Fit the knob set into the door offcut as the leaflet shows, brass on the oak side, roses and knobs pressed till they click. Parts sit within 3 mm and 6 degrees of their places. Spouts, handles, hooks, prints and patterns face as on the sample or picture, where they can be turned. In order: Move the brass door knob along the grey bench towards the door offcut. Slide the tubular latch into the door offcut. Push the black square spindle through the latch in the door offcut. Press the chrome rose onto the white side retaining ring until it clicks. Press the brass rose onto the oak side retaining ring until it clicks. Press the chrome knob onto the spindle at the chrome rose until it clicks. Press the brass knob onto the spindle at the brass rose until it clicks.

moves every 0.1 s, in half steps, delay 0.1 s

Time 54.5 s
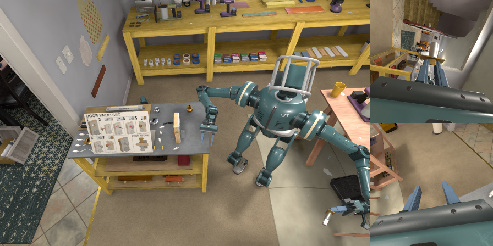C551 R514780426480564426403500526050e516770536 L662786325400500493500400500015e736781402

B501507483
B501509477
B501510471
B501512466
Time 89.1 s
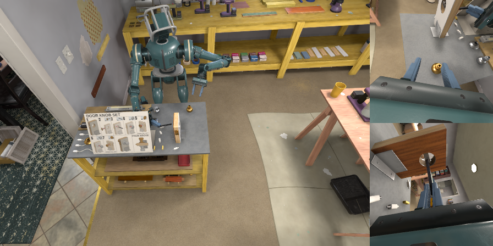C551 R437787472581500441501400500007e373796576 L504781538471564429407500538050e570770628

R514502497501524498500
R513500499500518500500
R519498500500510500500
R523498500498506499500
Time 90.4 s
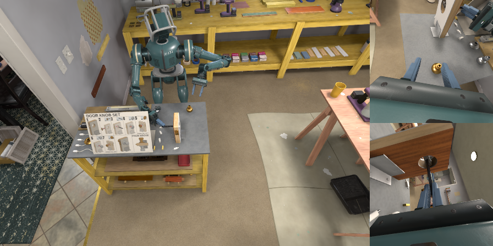C551 R444788471572501430501400500007e374798577 L504781538471564429407500538050e570770628

R512498500
R512500500
R507500500
hold
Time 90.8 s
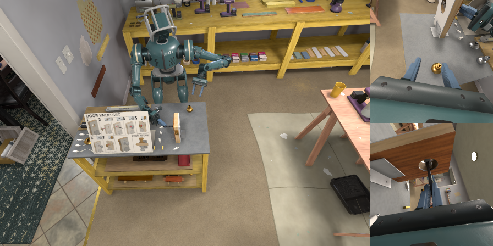C551 R446788471572501430501400500007e375797577 L504781538471564429407500538050e570770628

hold
R514500500
R531500500
R538500500
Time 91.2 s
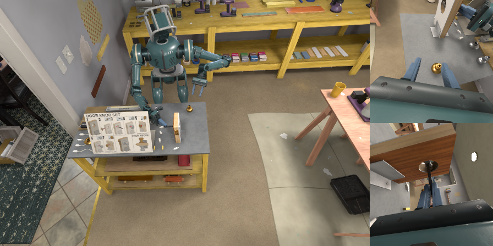C551 R450788471572501430501400500007e378797576 L504781538471564429407500538050e570770628

R535500501
R535500501
R532500501
R521500501
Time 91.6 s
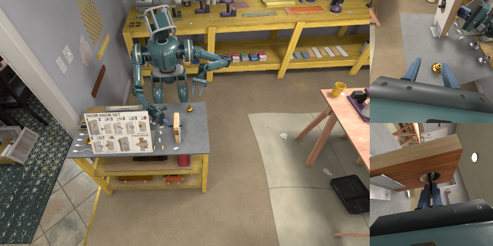C551 R457788472572501430501400500007e382796575 L504781538471564429407500538050e570770628

hold
R500500500
hold
R500500500500500500512
hold
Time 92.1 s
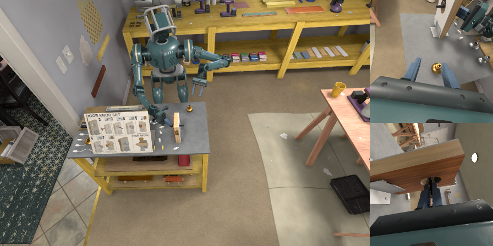C551 R458788471572501430501400500007e383795575 L504781538471564429407500538050e570770628

hold
hold
R496500502 L496500500500500500514
R479500515 L474504493500506500500
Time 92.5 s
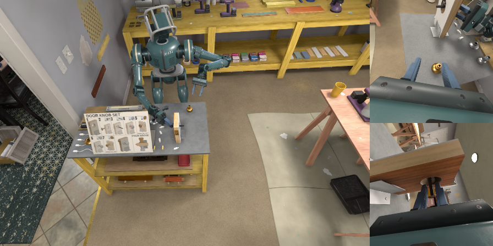C551 R458788472572501430501400500019e383796575 L504781538471564429407500538050e569770627

R459500528501500498531e457526523 L448508484500512500500
R444500536502502497500 L425512477501518498500
R439498537506504494500 L410514474501522498500
R438496535515508488500 L400516471503524499500
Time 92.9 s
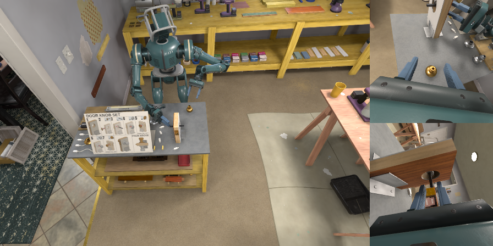C551 R450788477571501430500400499032e375800579 L494782534466565432411501546064e564777618

R440492528521512482500 L399516470502526501500
R442492525524516480500 L398516471500526500500
R440494524526518481500 L399516472500524500500
R437494525526518481500 L398516471501524498500
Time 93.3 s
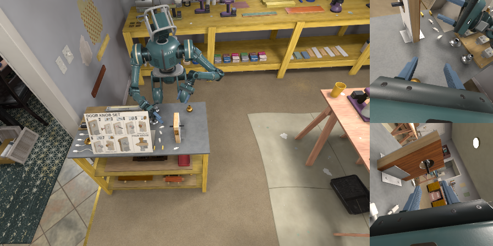C551 R437787483565504424489402485050e369808588 L472786528454566441421501562064e550785600

R437496525524516480500 L399514470500524500500
R437496525524516480500 L400514471500524500500
R439496526526518481500 L402516472502524501500
R439496526526518481500e516518527 L405516471502524501500
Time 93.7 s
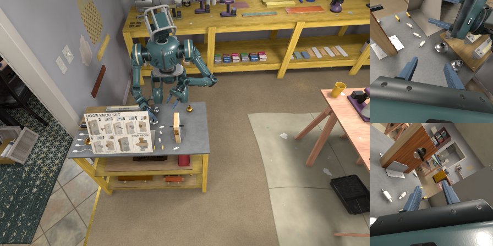C551 R423786489555511417472409469050e371814597 L449789521444567451434501575064e535788587

R439496526524516480500e514514523 L413514474500522500500
R439496526524516480500 L430510480500516500500
R441496527526516481500 L450508485500512500500
R441498527526516481500 L475504491500506500500
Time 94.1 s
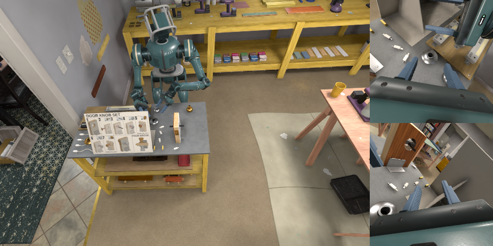C551 R407785496545521413452424457050e373818602 L429793515437568462448500586064e518786578

R439496526523518482500
R439496526525518483500
R441496527526516481500e498498496
R441498527526516481500e497498493
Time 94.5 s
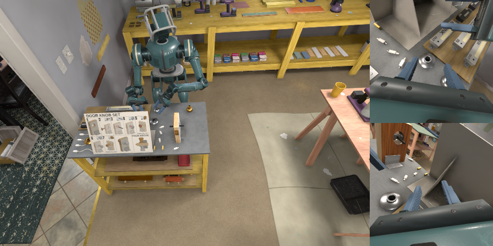C551 R394784502537532413436441451050e372818603 L427793515437568463450500586064e517786577

R441498527526516481500e494496491
R440496528525516483500e489492488
R440496528525518483500
R440498528526518481500
